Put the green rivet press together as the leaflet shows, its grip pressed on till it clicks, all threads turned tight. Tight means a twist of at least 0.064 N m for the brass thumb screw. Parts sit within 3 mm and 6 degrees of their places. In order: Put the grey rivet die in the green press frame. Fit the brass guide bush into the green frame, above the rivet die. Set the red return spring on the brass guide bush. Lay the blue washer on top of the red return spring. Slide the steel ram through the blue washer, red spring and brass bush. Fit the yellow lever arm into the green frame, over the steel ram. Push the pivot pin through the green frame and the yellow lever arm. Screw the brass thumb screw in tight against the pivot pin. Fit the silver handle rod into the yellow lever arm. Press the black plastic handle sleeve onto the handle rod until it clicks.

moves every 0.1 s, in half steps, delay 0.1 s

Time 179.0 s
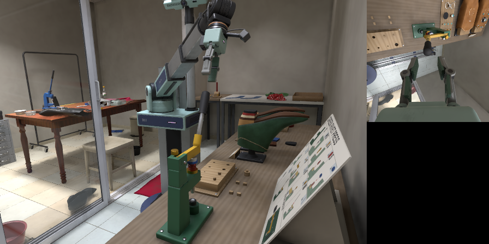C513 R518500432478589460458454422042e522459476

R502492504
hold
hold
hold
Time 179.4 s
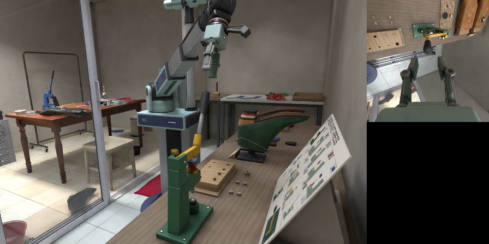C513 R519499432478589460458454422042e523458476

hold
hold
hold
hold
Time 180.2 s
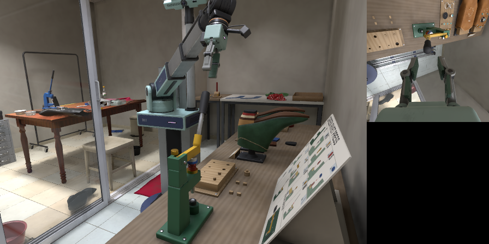C513 R519499432478589460458454422042e523458476

done
